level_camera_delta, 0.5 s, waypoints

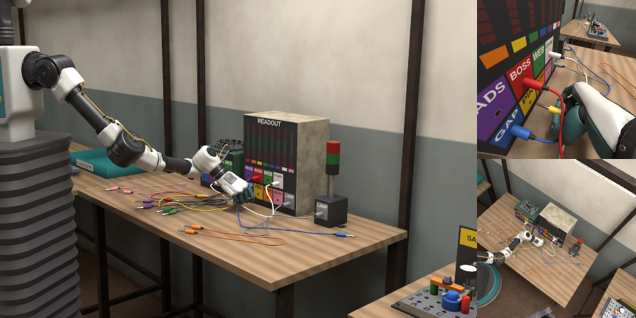R 34 563 1882, 38 87 31, 64 0 -77, 2, tips 17 35 106, 19 58 108, 6 46 62, -10 43 55, -22 42 51. Base. Camera 1435, 0 21 98, 100 0 0

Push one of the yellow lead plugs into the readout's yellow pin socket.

R507499509500500500498t501508497i501492496m500500500r500500500l500500500 B500500500
